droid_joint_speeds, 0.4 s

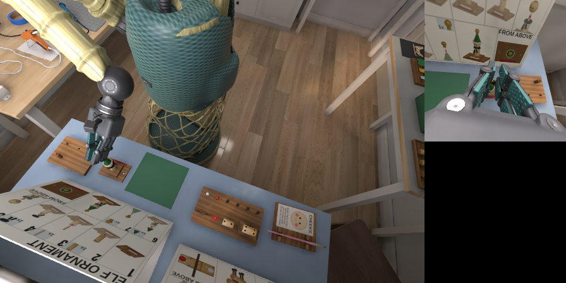R joints 141 6 70 126 82 65 115, 538 195 151, 68 11 -72, 15 -99 -1, 11. Torso joints 407. Base. Camera 521 574 734, -39 -24 -89, -65 76 8

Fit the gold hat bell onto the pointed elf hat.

[-0.01, -0.01, -0.02, 0.01, -0.03, 0.00, 0.03, 1.00, 0.000, 0.000, 0.000, 0.000]
